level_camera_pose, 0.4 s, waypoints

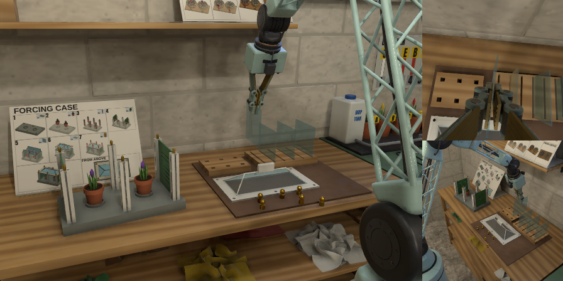R 163 310 1318, -10 94 33, 96 0 29, 2. Camera 550, 0 32 95, 100 -1 0
R541577580490594533596500529002

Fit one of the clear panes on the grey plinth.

R511562562501594534600500497000
